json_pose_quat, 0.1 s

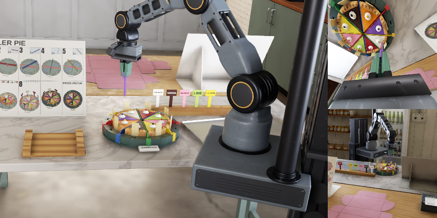R 524 -237 212, 0 0 -100, 100 -6 0, 3. Base. Camera 0 1353 721, 21 -91 -36, -96 -26 8
{"arm": {"position": [0.524, -0.237, 0.212], "rotation": [0.000, 0.728, 0.685, -0.003], "gripper": 0.003}, "base": [0.000, 0.000, 0.000]}

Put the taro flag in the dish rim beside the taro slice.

{"arm": {"position": [0.559, -0.208, 0.192], "rotation": [0.000, 0.688, 0.725, -0.003], "gripper": 0.000}}
